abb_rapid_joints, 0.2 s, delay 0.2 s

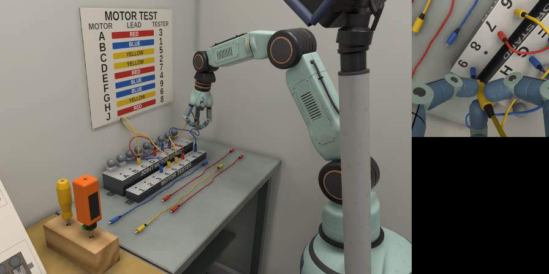R joints 16 17 81 6 63 -24, 533 -133 162, 14 1 -99, 98 10 14, 8, tips 0 -11 141, 12 5 132, -11 5 132. Torso joints 136. Base. Camera -106 853 587, 48 -79 -37, -85 -53 3
MoveAbsJ [15.7,17.3,81.1,6.3,62.8,-23.6], vmax, fine, tool0;
g_MoveTo 8.0;
Set_thumb [0.0,-10.6,141.4];
Set_index [12.3,5.3,131.6];
Set_middle [-11.2,4.5,132.0];
Set_torso [135.6];
Set_base [0.0,0.0,0.0];

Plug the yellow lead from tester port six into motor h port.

MoveAbsJ [14.2,22.2,75.1,8.7,52.7,-18.5], vmax, fine, tool0;
g_MoveTo 0.0;
Set_thumb [0.0,-6.8,139.2];
Set_index [-0.3,0.8,122.9];
Set_middle [1.6,0.0,122.2];
Set_base [-0.1,0.0,0.0];
